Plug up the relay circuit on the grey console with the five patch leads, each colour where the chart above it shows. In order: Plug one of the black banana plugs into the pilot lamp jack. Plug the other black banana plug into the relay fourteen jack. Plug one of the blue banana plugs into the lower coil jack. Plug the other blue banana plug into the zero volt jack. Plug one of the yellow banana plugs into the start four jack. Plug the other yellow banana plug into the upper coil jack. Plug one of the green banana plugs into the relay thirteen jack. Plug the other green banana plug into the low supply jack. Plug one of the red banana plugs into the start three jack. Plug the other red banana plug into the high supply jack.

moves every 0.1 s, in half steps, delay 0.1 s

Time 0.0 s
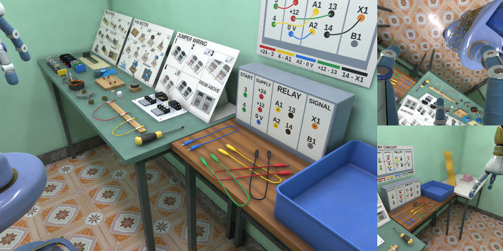C530 R404549387500600500427500568142t500418647i571541647m429541647e342528417

hold
R500494500e500494500
R500482500e500482500
R500466500e501466501
R500452500e507458507
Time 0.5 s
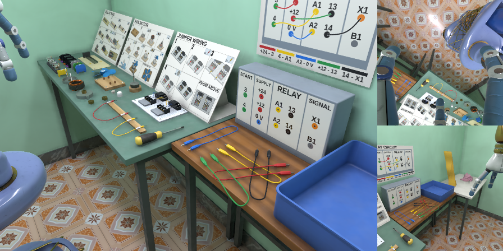C530 R404545387500600501427500568142t500418647i571541647m429541647e342525417

R500444500e517456519
R501450501e511456512
R501456501e503458503
R500458497e500458497
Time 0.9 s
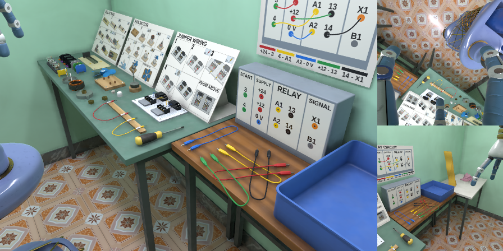C530 R404534388500600500427500568142t500418647i571541647m429541647e344515419

R501462499e494458490
R500476500e483464481
Re487482488
hold
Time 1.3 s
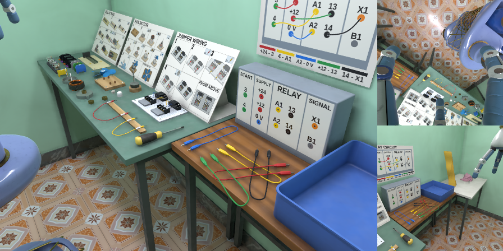C530 R404529387500600500427500568142t500418647i571541647m429541647e341508417

hold
hold
hold
B500499500
B502494499
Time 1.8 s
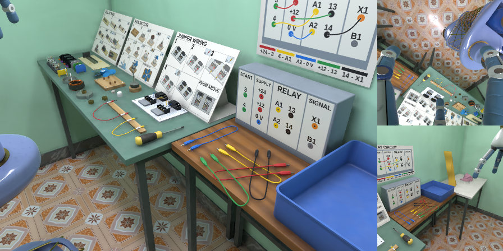C530 R404529387500600500427500568142t500418647i571541647m429541647e342509417

B504486497
R504500499 B506477495
B508469494
B510462492
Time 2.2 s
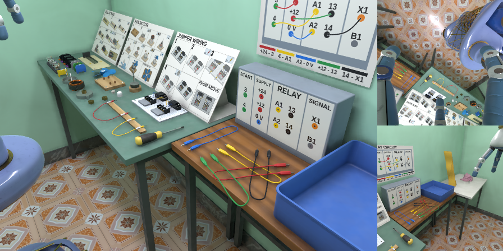C530 R411529383500600500427500569142t500418647i571541647m429541647e350508413

B512454491
B514449490
B515444489
B516439487
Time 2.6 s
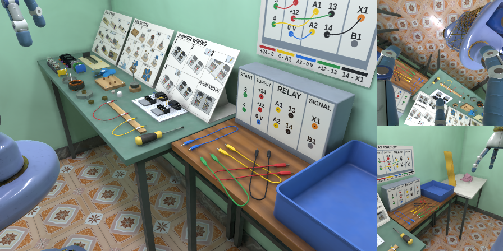C530 R428529371500600500429500571142t500418647i571541647m429541647e369508402

B517436487
B518434487
B517434487
B517434486
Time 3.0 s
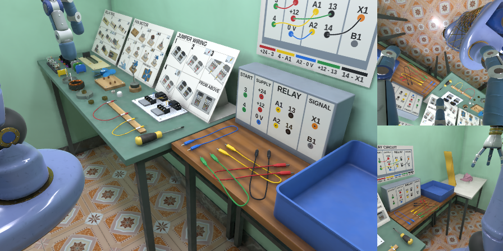C530 R451529354500600500432500573142t500418647i571541647m429541647e394508387

B517435487
B517438488
B515443488
B514447489
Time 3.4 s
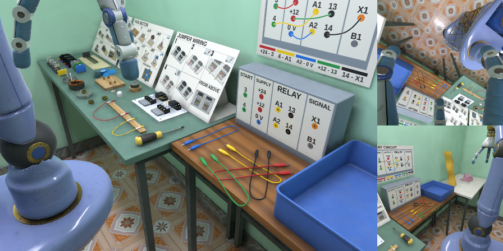C530 R474529336500600500435500576142t500418647i571541647m429541647e417508371

B512452491
B511459492
B509466493
B507475495
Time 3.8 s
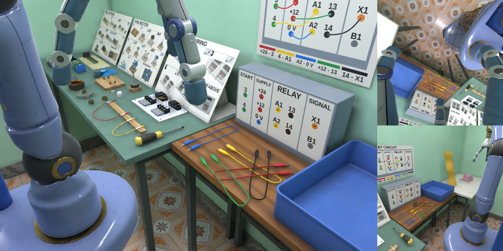C530 R489529323500600501437500578142t500418647i571541647m429541647e432508360

B505483497
B502492498
hold
hold
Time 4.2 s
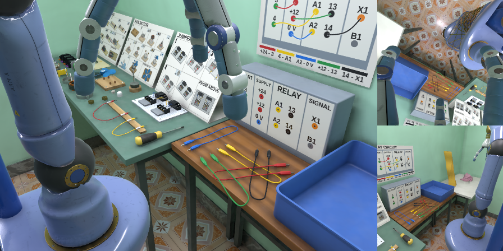C530 R494529319500600500438500578142t500418647i571541647m429541647e436508358

hold
hold
hold
hold
hold
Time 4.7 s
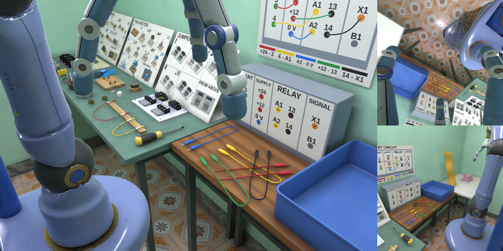C530 R493529319500600500438500578142t500418647i571541647m429541647e436508358

Rt500501499i498499500m502499500
Rt500511503i487493504m513493504
Rt500529508i480489506m520489506
Rt500529507i480489505m520489505
Rt500531503i480488503m520488503
Rt500535497i480488501m520488501
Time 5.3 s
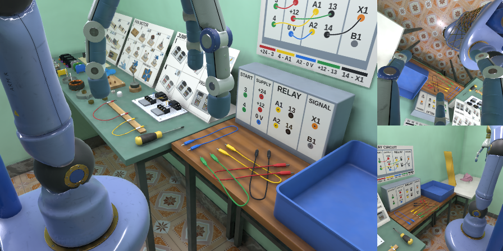C530 R493529319500600500438500578101t500445654i552530652m448530652e436508358

Rt500536493i480488500m520488500
Rt500535488i480489498m520489498
Rt500532483i483490496m517490496
Rt500529479i487493496m513493496
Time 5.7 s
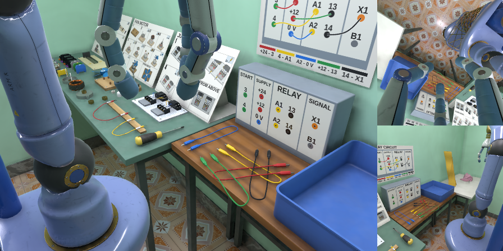C530 R493529319500600500438500578036t500488645i529517652m471517652e436508358

Rt500526477i491494496m509494496
Rt500520479
R500500503t500516481i497498498m503498498
R492504515t500511482
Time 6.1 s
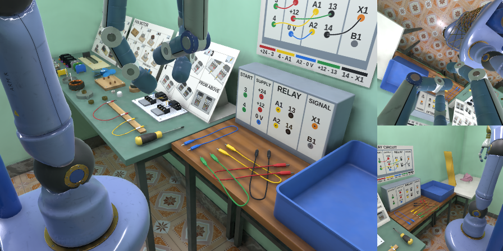C530 R493529319500600500438500578025t500520619i518510648m482510648e436509357

R478506533t500506488e448506474
R456508556t500502493e424508484
R440510574500498500500t500500496e413510505
R451520589500494503500t500499496e424510511
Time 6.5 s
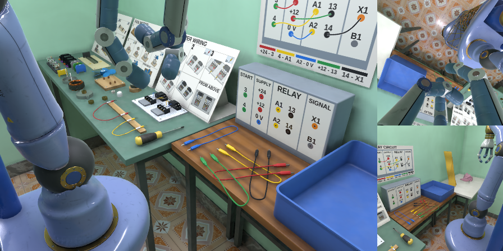C530 R487530328501600500438501578028t500528604i517509647m483509647e420510355

R477534598500490506500t500500496e449510506
R511546603500484506500t500500497e477504502
R531552604500478506500
R543552606500476506500
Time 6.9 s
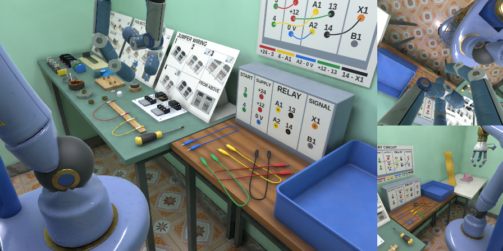C530 R485538348498600497431501572028t500528599i517510647m483510647e414511356

R546552606500478506500t500500501
R539550607500480506500
R530550612501480504500t500500502
R519548612501484504500
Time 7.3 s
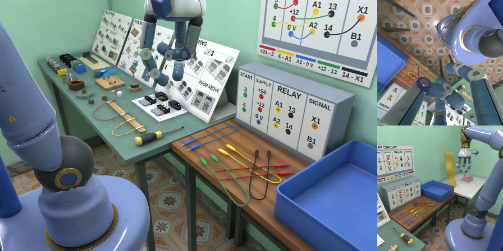C530 R493549371494600494420499560028t500528600i517510647m483510647e422509359

R508548608501488504500t500500502
R503540588
R501528561504496502500
R501516531
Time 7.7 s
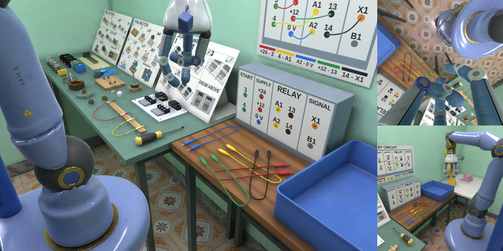C530 R495558391492599493416497554028t500528602i517510647m483510647e428508363

R501506513503500500500
hold
hold
hold
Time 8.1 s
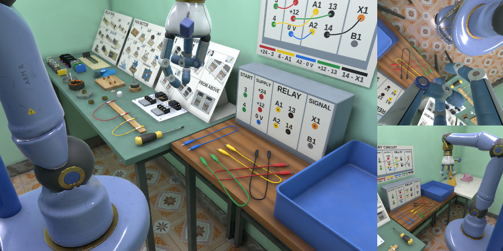C530 R495559394492600494416496554028t500528602i517510647m483510647e428508363

hold
R511508506
R526520517501504499500t500501500
R545540532503512497500
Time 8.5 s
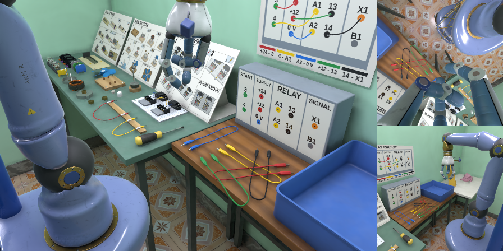C530 R497560394492600495416496554028t500528602i517510647m483510647e430508364

R559554542504522496500
R562558546504534496500
R561558545504546496500
R556554541506556495500
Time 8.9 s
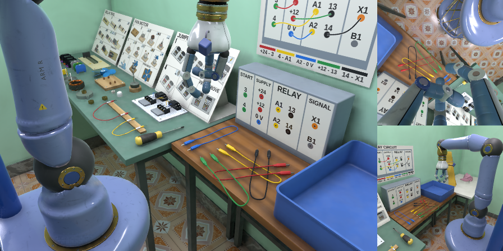C530 R509571403493600498428496569029t500529602i517510647m483510647e441508371

R550552535506560495500
R545548532507564496500
R541544531507566499500
R535540528506568500500
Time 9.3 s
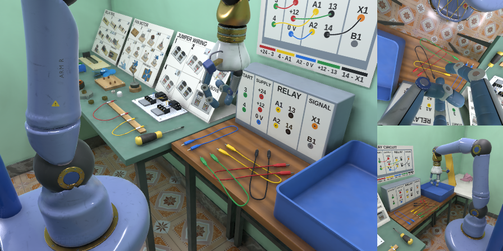C530 R520582411495600505465494594029t500529602i517510647m483510647e450509377

R534538526506570500500
R531538526507572502500
R530536524507572502500
R527534524507574505500
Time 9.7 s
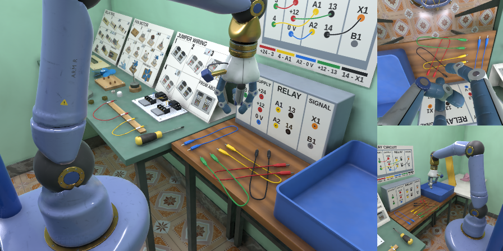C530 R527590416498599510516490598029t500529602i517510647m483510647e456511380

R527534524508572506500
R526534523508572506500
R526532523508574506500
R523530523508574509500
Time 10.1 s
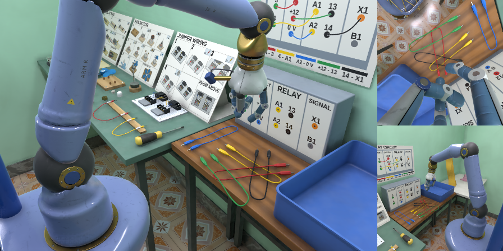C530 R533598422500599516565488575029t500529602i517510647m483510647e461513384

R523528523509572510500
R523528523509572510500
R521528521511572512500
R521528521511572512500
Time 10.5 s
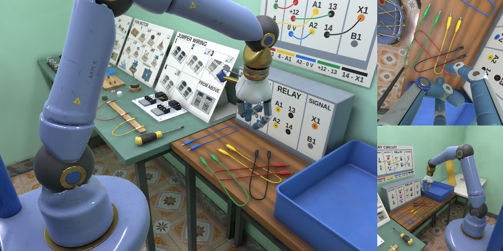C530 R538604427502598522595491530029t500529602i517510647m483510647e465516388

R523530520510574515500
R523528520512574516500
R523526520512572516500
R522526518512572516500
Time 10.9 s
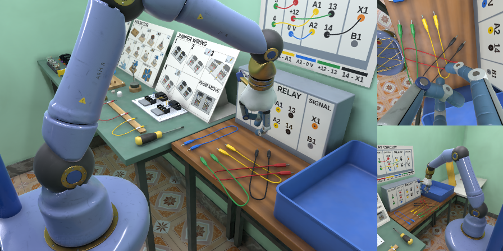C530 R543610431505596528597502476029t500529602i517510647m483510647e470519392

R523528520512572519500
R522530518513572521500
R523530517513572521500
R523528514514570522500
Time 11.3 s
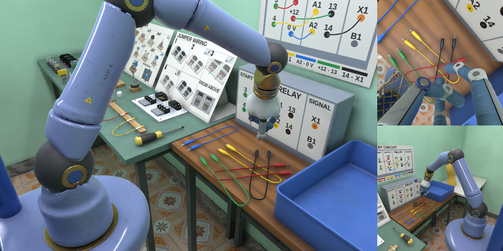C530 R548616435507594533570519431029t500529602i517510647m483510647e474522397

R525530516514570522500
R525532516516570524500
R522536515517568525500
R523540514517566525500
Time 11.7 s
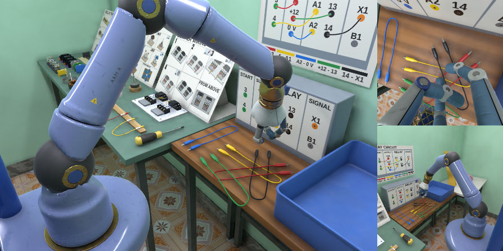C530 R554623439509591540522537410029t500529602i517510647m483510647e479527400

R525544513516562524500
R522552510516548518500
R518558508516530509500
R510548505511514503500
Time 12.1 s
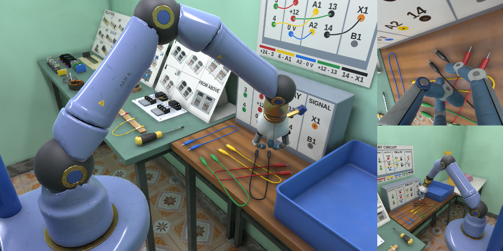C530 R559633441512588546480548414029t500529602i517510647m483510647e486533402

R504532502507504499500
R500516500
hold
hold
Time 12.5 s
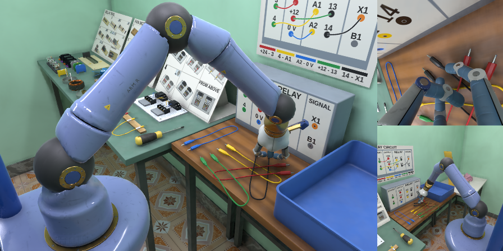C530 R560639442514586550476551418029t500529602i517510647m483510647e488535402

hold
R501498501500498500500
R503498503
R503500500500496500500
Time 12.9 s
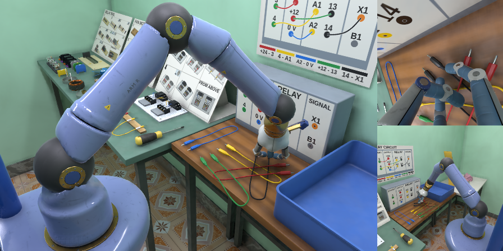C530 R560639442513586550477551417029t500529602i517510647m483510647e488536402

R503500500
hold
hold
R500500500
hold
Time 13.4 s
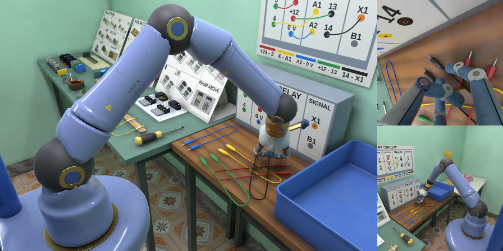C530 R560639442513586550479551417029t500529602i517510647m483510647e489536402

R501502501
R501506510
R502514520500502500500
R503518519
R502520511500502500500
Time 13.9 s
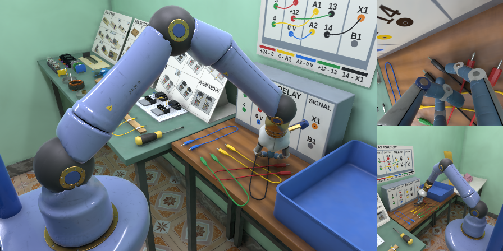C530 R561641445513586550478551417029t500529602i517510647m483510647e490538404

R500516503
R499512501
hold
R497506503i500502501
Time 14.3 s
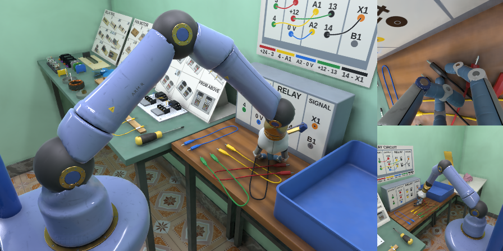C530 R561644446513586550477551417028t500529602i517508646m483508646e491539404

R497508503i500504501m500503501
R497510503i500506502m500505502
Ri500508502m499506502
Ri500510503m498508503
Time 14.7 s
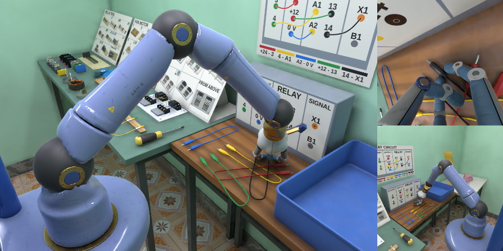C530 R561644446514586550477552417027t500529602i517508646m484508646e491539404

hold
hold
R497510500
R497508500
hold
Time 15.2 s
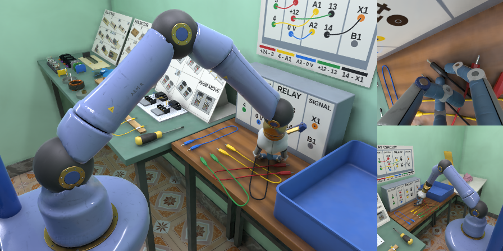C530 R561644446514586550478552417027t500529602i516508647m484509647e490539404

R497508500
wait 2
Ri485492493m515491493
Ri484491492m515491492
Ri486492493
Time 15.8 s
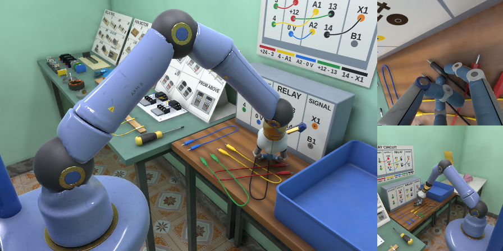C530 R560645446514586550477551417016t500529602i509505644m492505644e491539404

Ri491496495
Ri491499496m507499497
Ri490498495m508500497
Ri489497494
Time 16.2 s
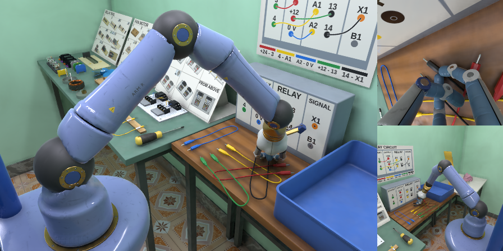C530 R560645446513586550477551417014t500529602i508502643m492502643e491539404

hold
hold
hold
Rt500499499i483494488m517494488
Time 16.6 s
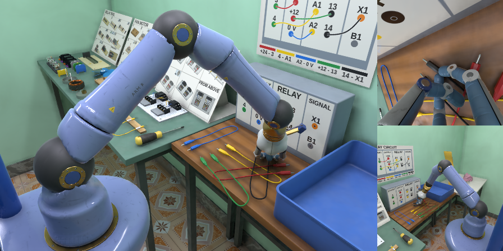C530 R560645446513586550477551417014t500529602i508502643m492502643e491539404

hold
hold
Rt500500501i483497489m516497490
Ri483498490
